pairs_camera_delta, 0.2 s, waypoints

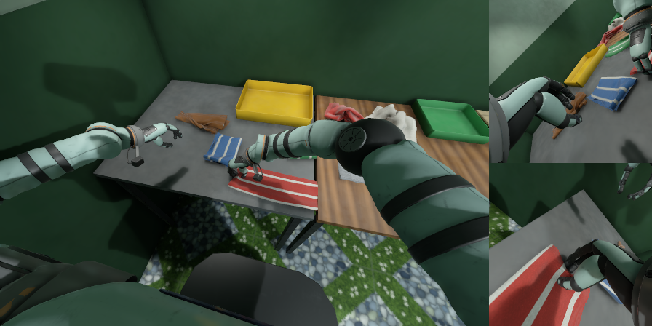R -24 48 690, 5 59 80, -95 -23 23, 21, tips 12 22 104, 18 58 106, 3 52 105. L -244 -76 614, 25 30 92, -56 82 -11, 24, tips 9 -23 104, 18 -65 105, 4 -52 105. Base. Head 14 49. Camera 1381, -2 -58 -81

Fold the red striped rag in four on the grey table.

R: position x=+3 y=+1 z=+1 rotation rx=+0.0 ry=+0.2 rz=-0.2 grip=-9 thumb thumb_x=+0 thumb_y=+3 thumb_z=+0 index index_x=+0 index_y=-7 index_z=+0 middle middle_x=+0 middle_y=-5 middle_z=+0 | L: position x=+0 y=+0 z=+0 grip=+1 thumb thumb_x=+0 thumb_y=+0 thumb_z=+0 index index_x=+0 index_y=+0 index_z=+1 middle middle_x=+0 middle_y=+0 middle_z=+0 | base forward=+0 left=+0 turn_left=+0.0 | head pan=-0.1 tilt=+0.0
